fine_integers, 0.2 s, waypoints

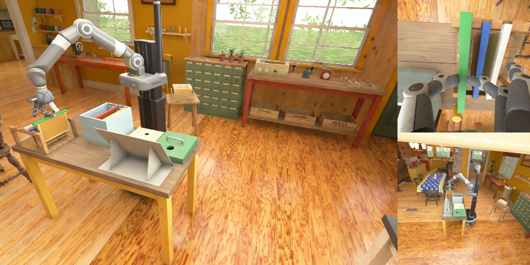R 670 -166 216, 1 0 -100, 22 -97 0, 12, tips 0 -20 158, 30 103 173, 0 15 160, -30 102 173. Base. Camera 1237 1310 844, -75 -44 -49, -53 85 4
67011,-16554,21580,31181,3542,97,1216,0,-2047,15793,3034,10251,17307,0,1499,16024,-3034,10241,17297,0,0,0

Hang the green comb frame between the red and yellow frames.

67028,-16552,26362,31201,3557,51,0,0,-1046,15288,3034,9946,17431,0,167,15257,-3034,9759,17497,7,1,-6
